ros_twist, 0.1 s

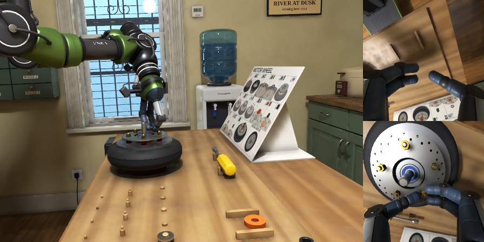R 470 21 108, -1 0 -100, -38 92 1, 7, tips 0 -13 129, 12 11 130, -12 12 130. L 444 360 168, 0 0 -100, 49 87 0, 16, tips 0 17 129, 12 -16 131, -12 -16 131. Base. Camera 486 -800 284, 7 98 -18, 100 -8 -4

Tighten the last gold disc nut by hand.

right_twist: {linear: {x: 0.000, y: 0.000, z: 0.000}, angular: {x: -0.01, y: -0.05, z: 2.12}}
right_gripper: {position: 0.010}
right_thumb: {thumb_x: 0.000, thumb_y: 0.000, thumb_z: 0.000}
right_index: {index_x: 0.000, index_y: 0.000, index_z: 0.000}
right_middle: {middle_x: 0.000, middle_y: 0.000, middle_z: 0.000}
left_twist: {linear: {x: -0.003, y: 0.000, z: 0.002}, angular: {x: 0.00, y: 0.00, z: 0.00}}
left_gripper: {position: 0.016}
left_thumb: {thumb_x: 0.000, thumb_y: 0.000, thumb_z: 0.000}
left_index: {index_x: 0.000, index_y: 0.000, index_z: 0.000}
left_middle: {middle_x: 0.000, middle_y: 0.000, middle_z: 0.000}
cmd_vel: {linear: {x: 0.000, y: 0.000}, angular: {z: 0.00}}
